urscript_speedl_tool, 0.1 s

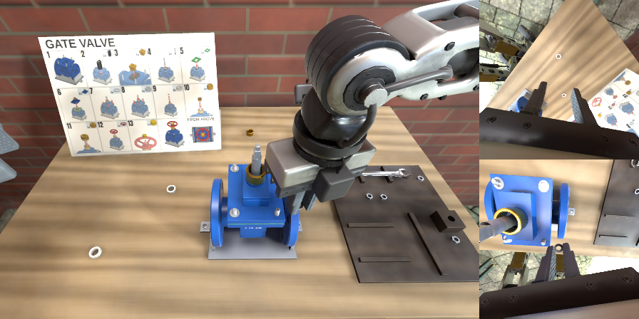R 90 298 176, 0 100 0, 95 0 30, 14. L -284 203 183, 0 100 0, -50 0 87, 43. Base. Head 0 49. Camera 476, 0 75 66, 100 0 0

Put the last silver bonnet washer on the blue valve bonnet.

speedl(in_tool([0.023, -0.076, -0.025, 0.00, 0.00, 0.00]), a=5) # right
rq_move(229) # right
speedl(in_tool([0.000, 0.000, 0.000, 0.00, 0.00, 0.00]), a=5) # left
rq_move(156) # left
set_base([0.000, 0.000, 0.00])
set_head([0.00, 0.00])
